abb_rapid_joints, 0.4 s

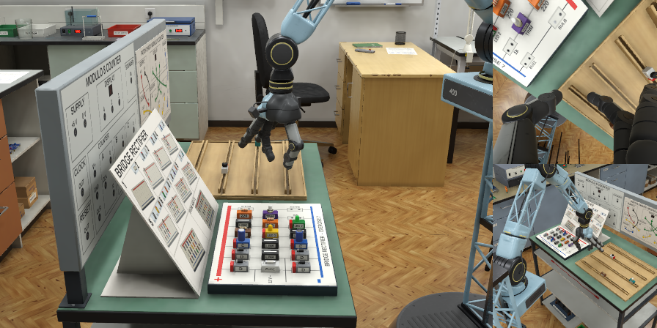R joints -8 39 -14 110 16 32 50, 685 -31 119, 1 0 -100, 40 -92 1, 45, tips 0 -35 176, 30 121 160, 0 33 178, -30 125 157. Torso joints 620. Camera 1096 1321 630, -22 -91 -35, -97 23 -1
MoveAbsJ [-8.0,39.2,-13.7,109.7,15.8,32.4,50.1], vmax, fine, tool0;
g_MoveTo 44.8;
Set_thumb [0.0,-35.1,175.9];
Set_index [30.3,121.4,159.9];
Set_middle [0.0,33.1,178.2];
Set_ring [-30.3,124.9,156.9];
Set_torso [619.9];

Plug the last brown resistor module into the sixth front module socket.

MoveAbsJ [1.4,37.4,-8.8,112.5,10.3,30.7,30.8], vmax, fine, tool0;
g_MoveTo 45.1;
Set_thumb [0.0,-35.2,175.7];
Set_index [30.3,125.1,156.4];
Set_middle [0.0,33.1,178.0];
Set_ring [-30.3,124.8,157.1];
